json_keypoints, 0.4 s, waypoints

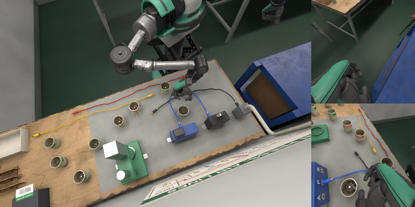R 419 -347 898, 49 -16 -85, -81 -45 -38, 14, tips 18 27 106, 17 67 108, 6 44 74, -10 40 66, -22 39 60. L 433 308 981, 50 -8 -86, 59 -70 40, 13, tips 17 -27 106, 17 -67 107, 7 -43 74, -10 -41 66, -22 -39 59. Base. Camera 607 -614 1609, -35 19 -92, 63 77 -8
{"right": {"points": [359.6, -327.8, 1000.7, 432.6, -339.8, 904.8, 405.3, -355.0, 891.8], "thumb": [17.5, 26.8, 106.3], "index": [17.3, 67.4, 107.9], "middle": [6.2, 43.8, 74.1], "ring": [-10.2, 40.1, 66.2], "little": [-21.5, 39.1, 59.6]}, "left": {"points": [373.3, 316.9, 1084.9, 443.2, 295.9, 988.2, 423.7, 319.3, 974.8], "thumb": [17.4, -26.8, 106.1], "index": [17.2, -67.3, 107.5], "middle": [6.5, -43.1, 74.3], "ring": [-9.8, -40.6, 66.0], "little": [-21.7, -39.1, 59.4]}, "base": [0.0, 0.0, 0.000]}

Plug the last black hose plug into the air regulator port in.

{"right": {"points": [324.3, -395.1, 989.3, 384.8, -419.0, 887.0, 354.2, -428.5, 876.7], "thumb": [17.5, 26.9, 106.3], "index": [16.6, 67.3, 107.6], "middle": [6.2, 43.3, 73.7], "ring": [-9.8, 40.2, 65.6], "little": [-21.5, 38.9, 59.9]}, "left": {"points": [373.2, 317.0, 1085.0, 443.1, 296.0, 988.3, 423.5, 319.5, 974.8], "thumb": [17.3, -26.5, 106.6], "index": [17.0, -67.6, 108.1], "middle": [6.5, -43.7, 73.7], "ring": [-9.8, -40.7, 65.5], "little": [-21.3, -39.6, 59.0]}, "base": [0.0, -0.1, 0.000]}
